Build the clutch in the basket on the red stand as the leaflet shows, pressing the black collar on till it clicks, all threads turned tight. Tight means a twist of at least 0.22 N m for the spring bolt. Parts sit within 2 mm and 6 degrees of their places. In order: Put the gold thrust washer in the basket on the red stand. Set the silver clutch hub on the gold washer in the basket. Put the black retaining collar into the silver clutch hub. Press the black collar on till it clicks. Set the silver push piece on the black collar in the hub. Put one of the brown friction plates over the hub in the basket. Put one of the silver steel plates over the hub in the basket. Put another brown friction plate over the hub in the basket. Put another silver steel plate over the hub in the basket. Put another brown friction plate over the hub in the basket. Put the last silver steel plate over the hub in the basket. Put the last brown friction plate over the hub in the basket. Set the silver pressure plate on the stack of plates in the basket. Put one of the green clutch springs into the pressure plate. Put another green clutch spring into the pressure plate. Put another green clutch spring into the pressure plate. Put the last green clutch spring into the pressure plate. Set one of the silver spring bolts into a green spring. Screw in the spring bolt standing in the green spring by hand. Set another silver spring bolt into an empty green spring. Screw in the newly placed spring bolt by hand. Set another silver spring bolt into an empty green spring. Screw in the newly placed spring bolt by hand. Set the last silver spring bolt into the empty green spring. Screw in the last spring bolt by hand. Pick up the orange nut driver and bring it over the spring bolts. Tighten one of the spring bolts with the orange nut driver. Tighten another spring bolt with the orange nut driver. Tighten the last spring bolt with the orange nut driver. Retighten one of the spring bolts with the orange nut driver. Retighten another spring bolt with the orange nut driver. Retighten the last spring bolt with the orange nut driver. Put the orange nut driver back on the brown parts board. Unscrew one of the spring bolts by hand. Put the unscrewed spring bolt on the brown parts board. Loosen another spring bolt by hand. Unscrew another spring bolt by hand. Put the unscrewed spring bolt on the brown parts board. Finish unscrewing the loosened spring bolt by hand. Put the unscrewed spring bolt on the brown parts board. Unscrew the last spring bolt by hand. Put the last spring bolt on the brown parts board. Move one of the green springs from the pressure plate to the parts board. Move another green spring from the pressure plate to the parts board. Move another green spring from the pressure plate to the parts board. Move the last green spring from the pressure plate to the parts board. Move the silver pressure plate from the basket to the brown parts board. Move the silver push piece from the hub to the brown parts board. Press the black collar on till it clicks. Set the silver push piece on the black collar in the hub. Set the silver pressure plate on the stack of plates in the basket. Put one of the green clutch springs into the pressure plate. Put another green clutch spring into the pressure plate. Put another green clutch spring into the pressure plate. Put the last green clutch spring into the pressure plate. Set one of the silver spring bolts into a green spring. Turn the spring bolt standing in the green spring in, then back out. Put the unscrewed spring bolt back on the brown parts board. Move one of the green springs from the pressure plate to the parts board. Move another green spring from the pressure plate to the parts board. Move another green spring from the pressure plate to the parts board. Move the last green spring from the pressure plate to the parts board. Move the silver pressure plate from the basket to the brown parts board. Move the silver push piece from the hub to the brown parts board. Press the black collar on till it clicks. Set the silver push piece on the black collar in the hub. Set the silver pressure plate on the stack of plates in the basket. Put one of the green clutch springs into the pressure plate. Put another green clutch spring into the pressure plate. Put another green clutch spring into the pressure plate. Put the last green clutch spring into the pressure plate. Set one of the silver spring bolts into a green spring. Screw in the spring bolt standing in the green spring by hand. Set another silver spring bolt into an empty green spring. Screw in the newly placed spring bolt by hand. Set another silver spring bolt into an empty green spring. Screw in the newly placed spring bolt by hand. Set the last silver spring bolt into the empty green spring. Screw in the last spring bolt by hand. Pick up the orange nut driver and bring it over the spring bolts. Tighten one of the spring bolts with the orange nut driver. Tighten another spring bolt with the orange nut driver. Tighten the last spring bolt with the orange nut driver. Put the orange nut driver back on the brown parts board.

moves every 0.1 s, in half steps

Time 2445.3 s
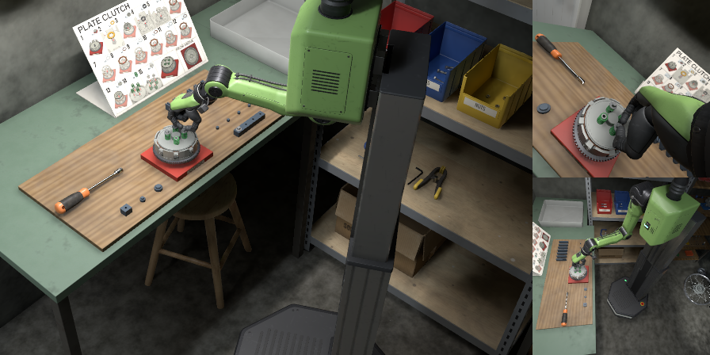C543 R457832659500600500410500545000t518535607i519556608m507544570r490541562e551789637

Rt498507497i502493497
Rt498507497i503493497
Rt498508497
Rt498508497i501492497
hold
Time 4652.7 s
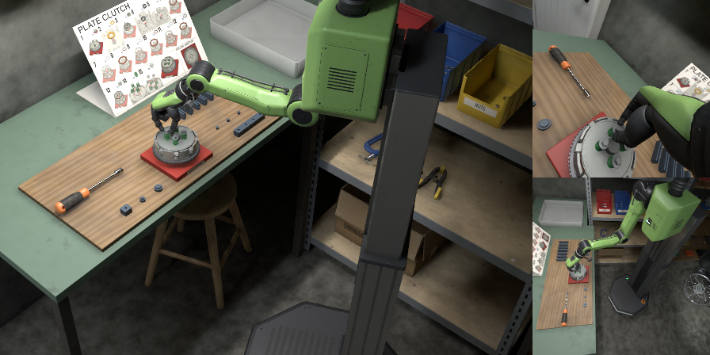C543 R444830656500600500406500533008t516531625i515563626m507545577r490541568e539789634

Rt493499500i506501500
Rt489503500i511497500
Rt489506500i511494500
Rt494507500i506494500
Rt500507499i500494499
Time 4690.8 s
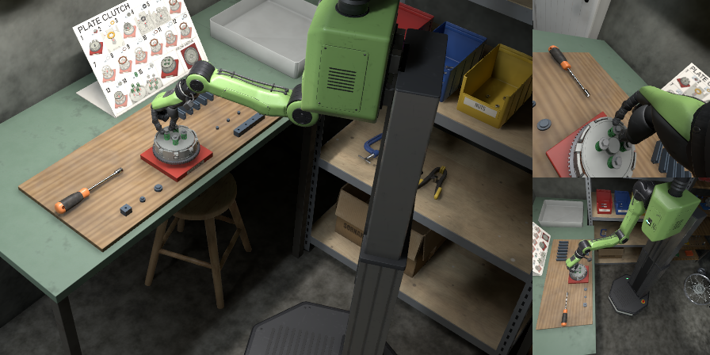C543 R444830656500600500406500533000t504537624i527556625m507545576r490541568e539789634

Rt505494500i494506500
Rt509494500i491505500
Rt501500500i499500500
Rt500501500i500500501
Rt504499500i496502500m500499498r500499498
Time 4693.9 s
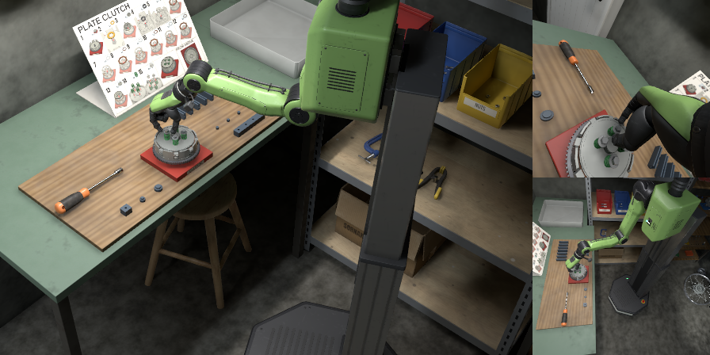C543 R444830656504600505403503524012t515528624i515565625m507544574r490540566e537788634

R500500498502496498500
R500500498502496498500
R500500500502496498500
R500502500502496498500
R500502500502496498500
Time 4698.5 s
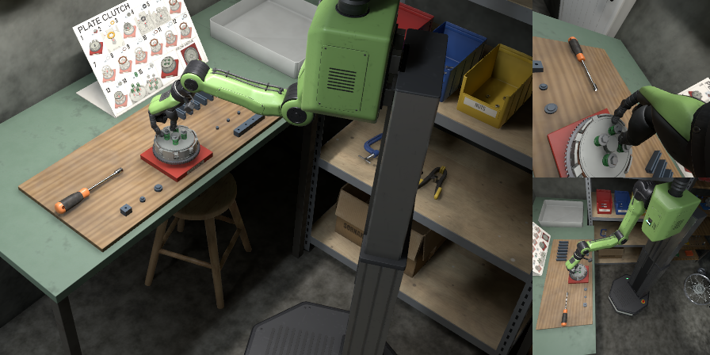C543 R444831656508599509402506517001t503535624i529557625m507545574r490541567e535788633

Rt504507499i495493499m500500501r500500501
Rt505504500i496496499
Rt504502500
Rt505501500i497497499
Rt506501499i496498498m500500501
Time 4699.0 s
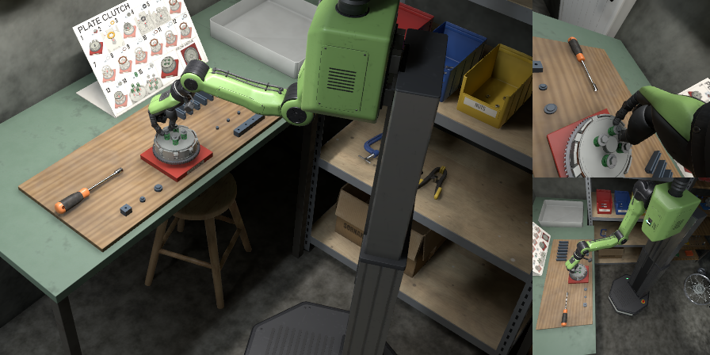C543 R444831656508599509402506517000t505537624i525556626m507545575r490541568e535788633

Rt508500499i495498498r500500501
Rt508501499i494498498
Rt509502499i495497498
Ri496496499
Rt507503499
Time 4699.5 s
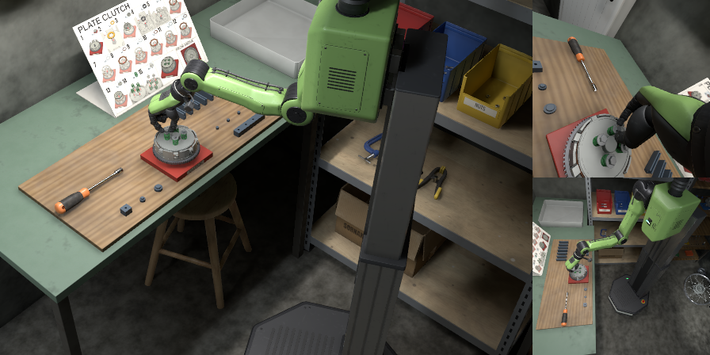C543 R444830656508599509402506517003t512534623i516559625m507545576r490541568e535788634

Rt504497501i498502501
Rt503494501i499505500
Rt502493501i499505500
Rt497496500i503503500
Rt491500500i509500500
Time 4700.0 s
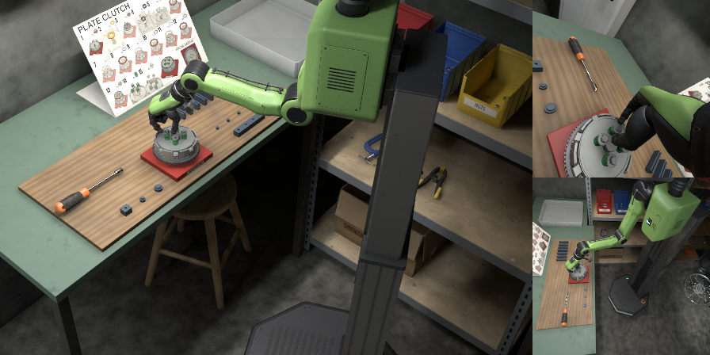C543 R444831656508599509402506517012t514527624i517564625m507545576r490541568e535788633

Rt487505500i512496500
Rt488507500i511494500
Rt495507499i505493499
Rt501507499i499493499
Rt504507499i496493499
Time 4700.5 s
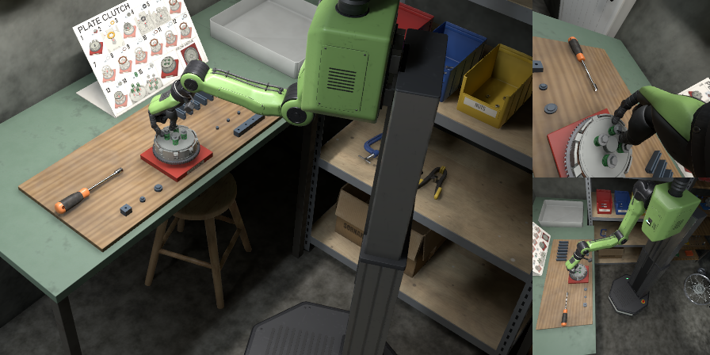C543 R444831656508599509402506517000t503536624i528555625m507545576r490541568e535788633

Rt505504500i496495499
Ri497497499
Rt505502500i497497499
Rt506501499i496498498
Rt507501499i495498498
Rt508501499i495498498
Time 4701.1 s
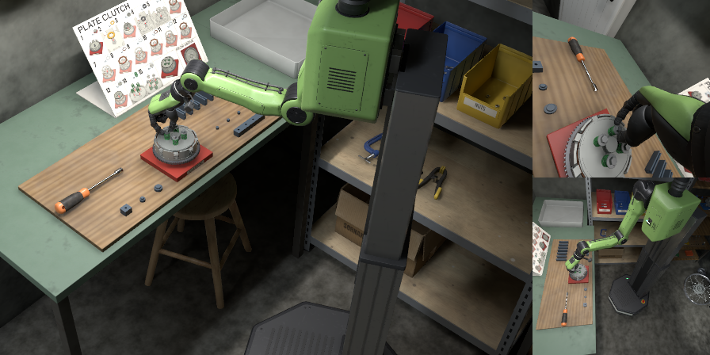C543 R444830656508599509402506517001t508535624i522558625m507545576r490541568e535788633

Rt508501499i495497499
Rt508502499i495497499
Rt508502499
Rt505497501i498501500
Rt504495500i499504500
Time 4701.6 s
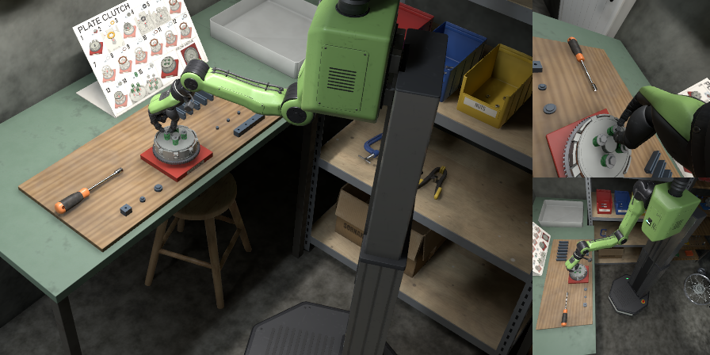C543 R444830656508599509402506517005t514532624i516560625m507545576r490541568e535788634

Rt502493500i499506500
Rt499495500i501504500
Rt492498500i506502500
Rt488503500i511497500
Rt487507500i512494500
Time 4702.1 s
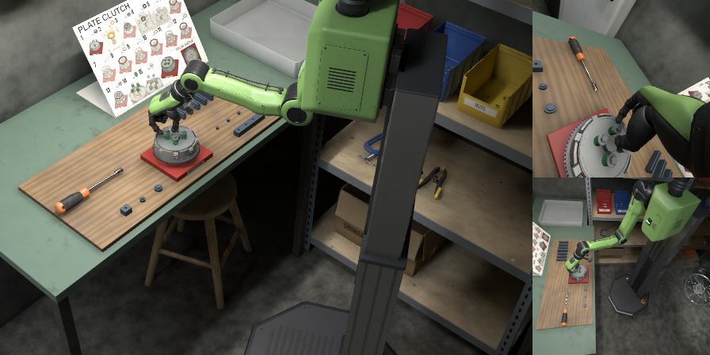C543 R444831656508599509402506517010t506529624i524563625m507545576r490541568e535788633

Rt492508500i507493500
Rt499507500i501493499
Rt503507500i497493499
Rt506506500i496494499
Rt505503500i497496499
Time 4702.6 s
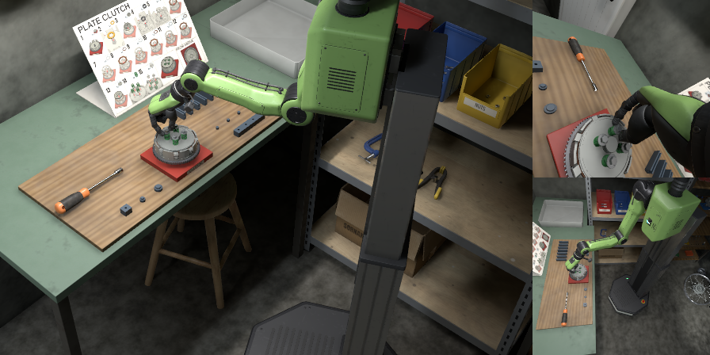C543 R444831656508599509402506517000t505537624i526555625m507545576r490541568e535788633

Rt505502500i497497499
Rt505501500i496498499
Rt506501499i495498498
Rt508500499i495498498
Rt509501499i495497498
Rt509501499i495497499
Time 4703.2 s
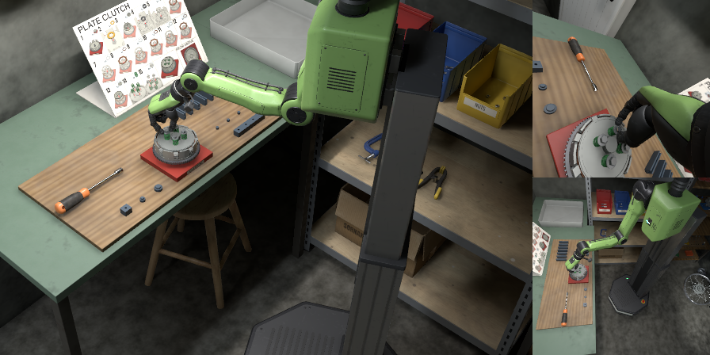C543 R444831656508599509402506517002t509535624i520558625m507545576r490541568e535788633

Rt508502499
Rt507503499
Rt504497501i499502500
Rt503494501i499505500
Rt501494501i499505500
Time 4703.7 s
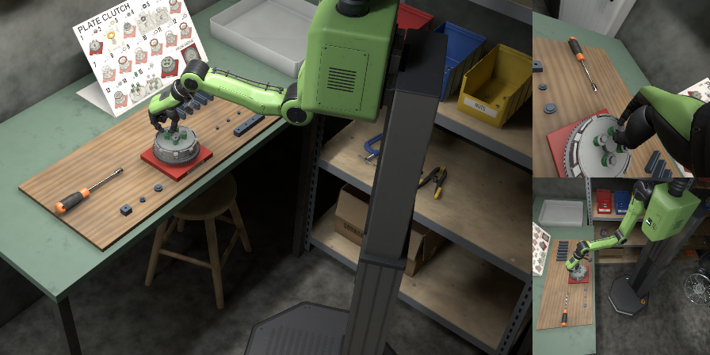C543 R444831656508599509402506517007t515531624i516561625m507545576r490541568e535788633

Rt496496500i504503500
Rt490501500i510499500
Rt487505500i513495500
Rt489507500i509493500
Rt495507499i503493499
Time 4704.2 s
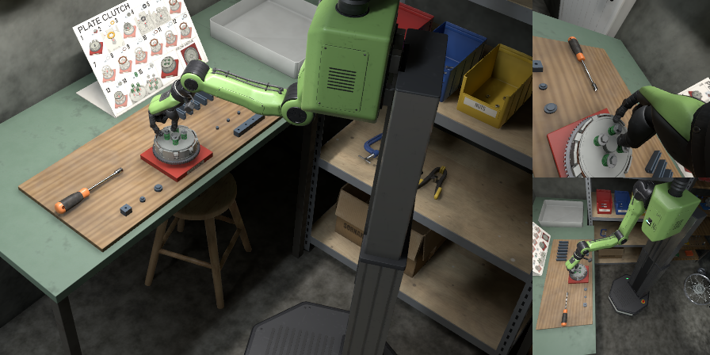C543 R444831656508599509402506517006t504531625i528560625m507545576r490541568e535788633

Rt501507499i498493499
Rt504507499i496494499
Rt505504500
Rt505502500i497497499
Rt505501500i497498499
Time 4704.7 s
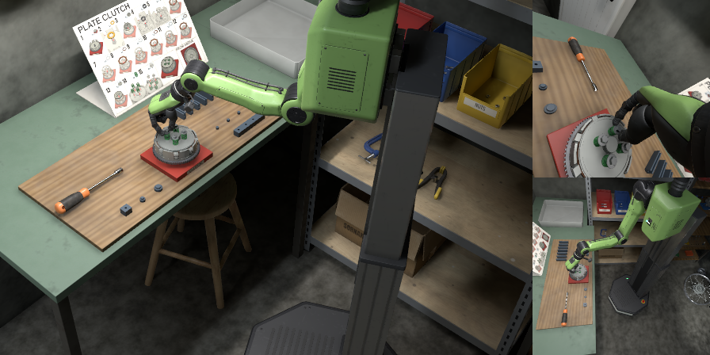C543 R444831656508599509402506517000t505537624i526555625m507545576r490541568e535788633

Rt506501499i496498498
Rt507501499i495498498
Rt508501499i495498498
Rt508501500i495498499
Rt508502499i496497499
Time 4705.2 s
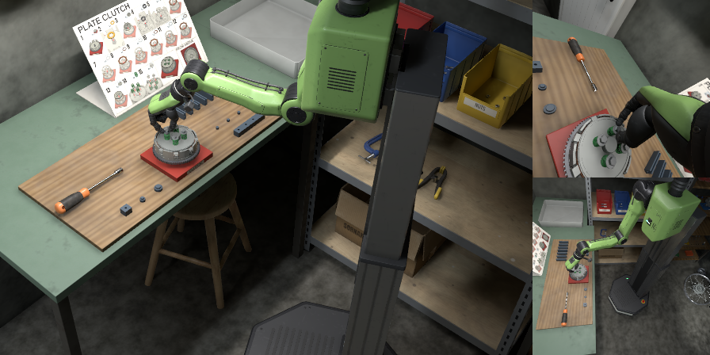C543 R444830656507599509402506517001t511535624i518558625m507545576r490541568e535788633

Rt507502499
Rt505497500i498502500
Rt504494501i499505501
Rt503493501i499506501
Rt498495500i502504500
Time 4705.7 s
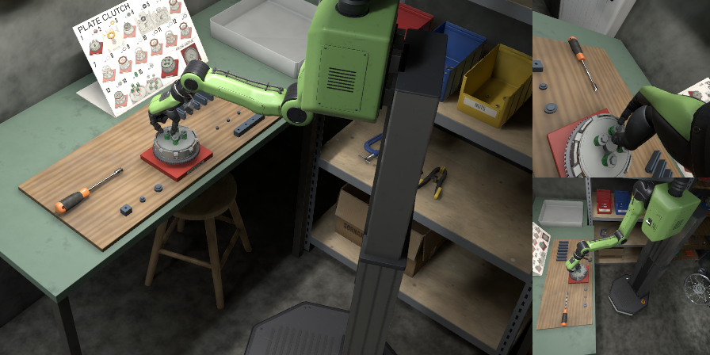C543 R444831656508599509402506517011t516528624i516563626m507545576r490541568e535788633

Rt491499500i507501500
Rt487504500i512497500
Rt487507500i511494500
Rt493507500i506493500
Rt500507500i500493499
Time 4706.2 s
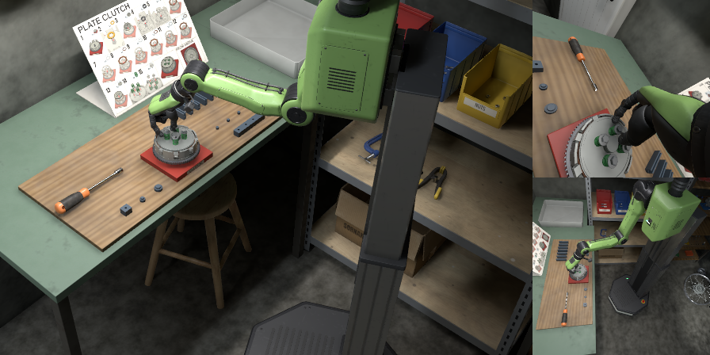C543 R444831656508599509402506517003t503533625i529558626m507545576r490541568e535788633

Rt503507499i496493498
Rt505506499i496494498
Rt505503499i497497499
Ri497497499
Rt505501500i496498499
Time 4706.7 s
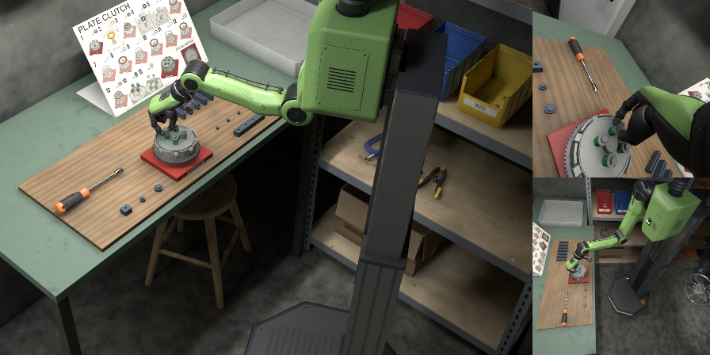C543 R444831656508599509402506517000t505537624i525556625m507545576r490541568e535788633

Rt506500500i495498499
Rt508500500i495498499
Rt509501499i495498498
Rt508502499i495497499
Rt508503499
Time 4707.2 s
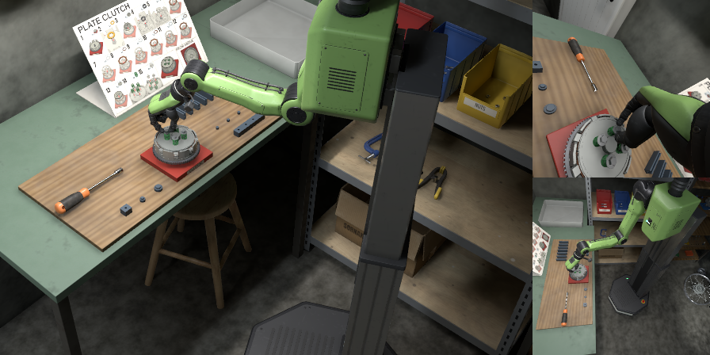C543 R444830656508599509402506517003t512534624i517559625m507545576r490541568e535788633

hold
Rt503496500i499504500
Rt502493500i499506500
Rt500494500i500506500
Rt494497500i505503500
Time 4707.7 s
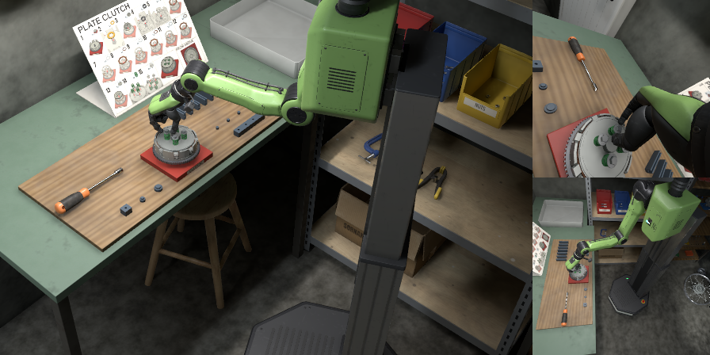C543 R444831656508599509402506517011t515528624i516564625m507545576r490541568e535788633

Rt489502500i511498500
Rt487506500i513494500
Rt491507500i508493499
Rt497507500i502493499
Rt502507500i497493499
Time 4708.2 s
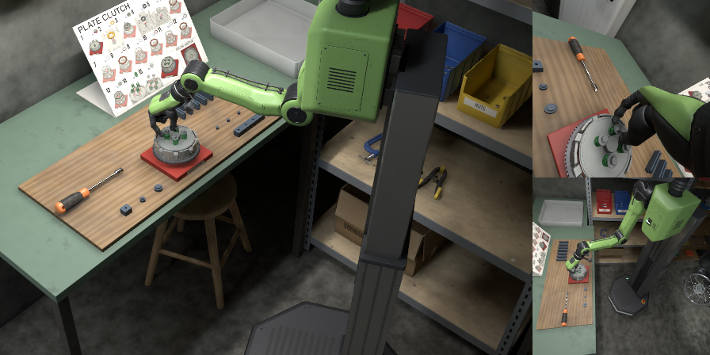C543 R444831656508599509402506517000t502535624i528556625m507545576r490541568e535788633

Rt505507499i496494499
Rt505503500
Rt505502500i497497499
Rt505501500i496498499
Rt506500500i495498499
Rt507500499i495499498
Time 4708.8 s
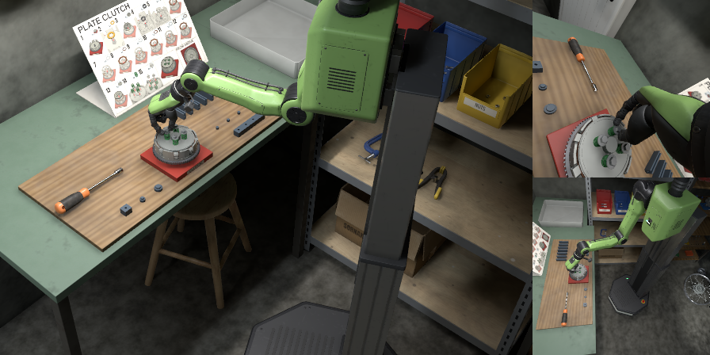C543 R444830656508599509402506517000t506537624i523556625m507545576r490541568e535788633

Rt508500499i495498498
Rt508501499i495498499
Rt508502499
Rt507502500
Rt505496501i499503501
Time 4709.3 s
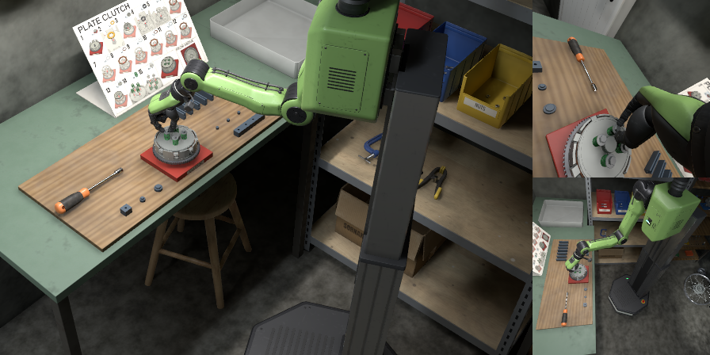C543 R444830656507599509402506517002t513534623i516558625m507545576r490541568e535788634

Rt504493501i499506501
Rt503493500i499506500
Rt497496500i503503500
Rt490500500i508500500
Rt486505500i512496500
